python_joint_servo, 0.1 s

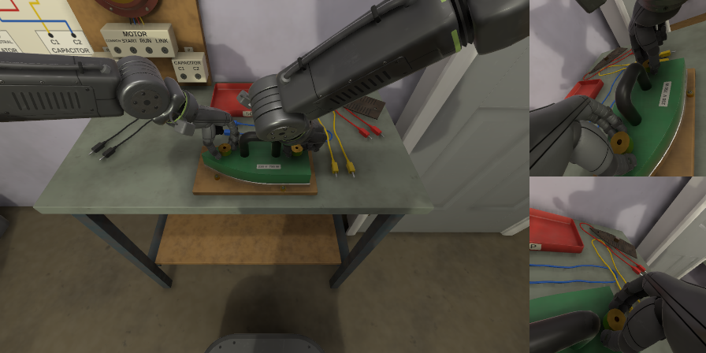R joints 129 8 -132 112 86 -71 149, 497 -64 74, 13 10 -99, 63 -78 0, 25, tips 12 21 104, 20 58 105, 6 59 105, -9 35 48, -18 34 44. L joints 113 45 -120 112 95 -35 25, 497 86 73, -12 -13 -98, -73 68 0, 25, tips 14 -20 105, 20 -57 106, 5 -58 105, -9 -35 48, -18 -35 44. Torso joints 590. Base. Head 0 52. Camera 129 2 453, 61 0 -79, 0 -100 0
right.servo_j([2.250, 0.144, -2.312, 1.955, 1.499, -1.244, 2.606])
right.gripper.move(0.025)
right.move_thumb(0.012, 0.021, 0.104)
right.move_index(0.020, 0.058, 0.105)
right.move_middle(0.006, 0.059, 0.105)
right.move_ring(-0.009, 0.035, 0.048)
right.move_little(-0.018, 0.034, 0.044)
left.servo_j([1.979, 0.791, -2.093, 1.955, 1.663, -0.605, 0.431])
left.gripper.move(0.025)
left.move_thumb(0.014, -0.020, 0.105)
left.move_index(0.020, -0.057, 0.106)
left.move_middle(0.005, -0.058, 0.105)
left.move_ring(-0.009, -0.035, 0.048)
left.move_little(-0.018, -0.035, 0.044)
torso.move(0.590)
base.move(0.000, 0.000, 0.000)
head.move(-0.001, 0.909)

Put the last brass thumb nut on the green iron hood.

right.servo_j([2.232, 0.365, -2.301, 2.101, 1.188, -1.046, 2.247])
right.gripper.move(0.029)
right.move_thumb(0.012, 0.018, 0.104)
right.move_index(0.020, 0.059, 0.105)
right.move_middle(0.006, 0.061, 0.105)
right.move_ring(-0.009, 0.035, 0.049)
right.move_little(-0.018, 0.034, 0.045)
left.servo_j([2.007, 0.768, -2.094, 2.095, 1.164, -0.783, 1.286])
left.gripper.move(0.030)
left.move_thumb(0.014, -0.017, 0.105)
left.move_index(0.020, -0.060, 0.106)
left.move_middle(0.005, -0.059, 0.105)
head.move(-0.004, 0.907)
